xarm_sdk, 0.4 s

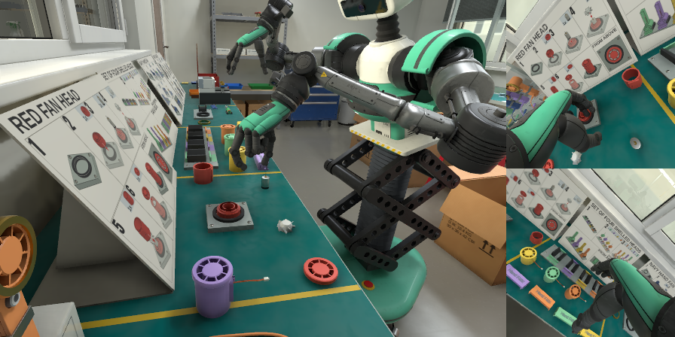R 481 -169 256, 0 0 -100, 100 0 0, 96, tips 15 -12 123, 21 106 124, 4 106 125, -13 107 122, -28 104 102. L 581 211 97, 0 2 -100, -100 -9 -1, 39, tips 15 -21 124, 24 -75 125, 6 -74 125, -10 -40 66, -21 -39 59. Camera 772 768 340, -29 -87 -40, -95 31 3
right.set_servo_cartesian([481.0, -168.8, 255.9, -179.9, 0.0, 90.0])
right.set_gripper_position(850)
right.move_thumb(14.9, -12.0, 123.1)
right.move_index(21.1, 105.6, 124.2)
right.move_middle(3.9, 106.3, 125.3)
right.move_ring(-12.5, 106.7, 121.6)
right.move_little(-28.2, 104.3, 102.2)
left.set_servo_cartesian([580.9, 211.0, 97.5, -179.6, 0.9, -84.7])
left.set_gripper_position(345)
left.move_thumb(15.4, -20.5, 124.2)
left.move_index(23.6, -74.7, 125.3)
left.move_middle(6.0, -74.2, 125.2)
left.move_ring(-9.8, -40.4, 65.5)
left.move_little(-21.3, -39.0, 58.9)

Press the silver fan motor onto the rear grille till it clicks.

right.set_servo_cartesian([480.9, -168.6, 256.2, -180.0, 0.0, 90.0])
left.set_servo_cartesian([531.3, 166.1, 73.4, -179.7, -0.1, -91.4])
left.set_gripper_position(354)
left.move_thumb(15.4, -19.1, 123.9)
left.move_index(23.5, -75.2, 125.0)
left.move_middle(6.1, -74.1, 125.2)
left.move_ring(-9.9, -40.7, 65.0)
left.move_little(-21.4, -39.5, 59.2)
